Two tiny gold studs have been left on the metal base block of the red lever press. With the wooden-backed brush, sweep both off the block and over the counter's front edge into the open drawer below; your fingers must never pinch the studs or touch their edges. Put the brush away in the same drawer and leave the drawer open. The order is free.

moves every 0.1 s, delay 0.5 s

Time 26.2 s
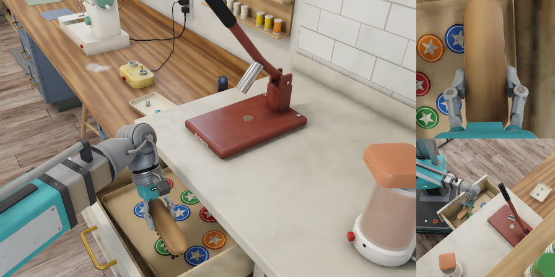C536 R474666401526589462417500444041e446624400

R500521500e499522502
R500514500e499516501
R500506500e500506500
hold
hold
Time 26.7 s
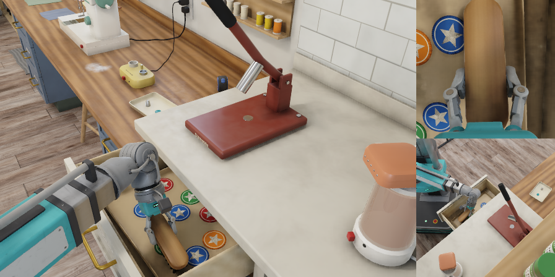C536 R474680401526589462417500444041e446636400

R500500500501500500518
hold
hold
hold
hold
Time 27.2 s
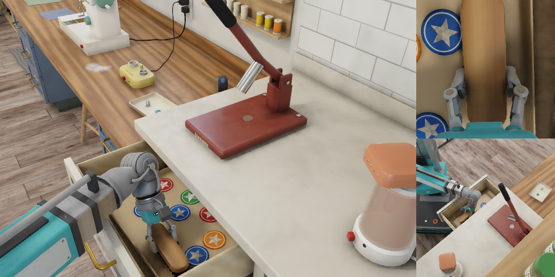C536 R474686401527588460417500444041e446643400

hold
hold
hold
hold
hold
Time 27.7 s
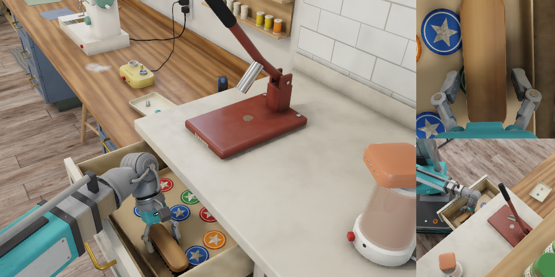C536 R474686401527588461417501444059e446643400

R500496500e501497501
R500491500e501491501
R500485500e501485501
R500480500e500481501
R500474500e500478502
R500470500e499478503
R500472500500500501500e500478502
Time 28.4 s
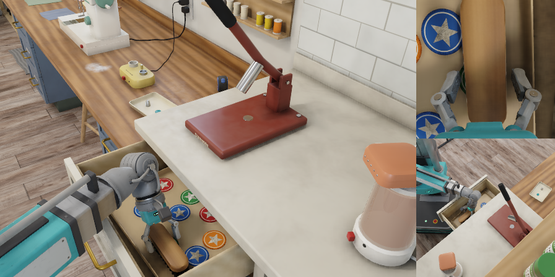C536 R474685401527588461417501444059e446642400

R500473499e500478501
R500472500e500478501
R500473500e500478501
R500474500e500478500
R500473500e500478500
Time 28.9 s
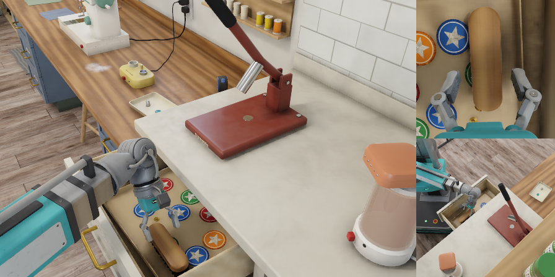C536 R474674401528587460417501444059e445632400

R500472500e500478501
R500472500e500478501
R500473500e500478500
R500474500e500478500
R500473500e500478500
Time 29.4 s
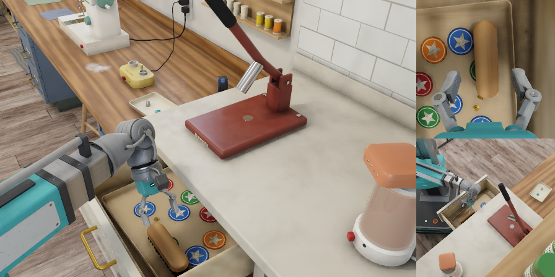C536 R474662401527587459417500444059e446619401

R500475500e500478499
R500480500e501478498
R500486499e501485498
hold
hold
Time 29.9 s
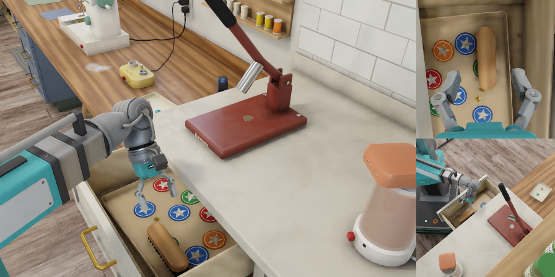C536 R474651401528587459417500444059e446607401

hold
hold
hold
hold
hold
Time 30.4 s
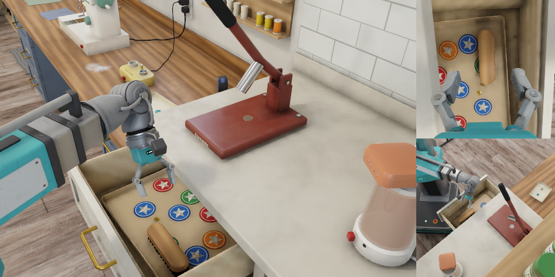C536 R473641401527588461417500444059e446598400

hold
hold
hold
hold
hold
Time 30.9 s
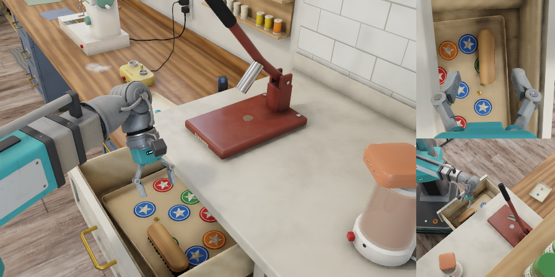C536 R474641401527588460417500444059e446598400

hold
hold
hold
hold
hold
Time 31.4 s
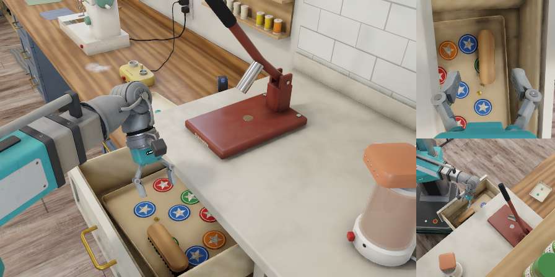C536 R474641401527588460417500444059e446598400

done
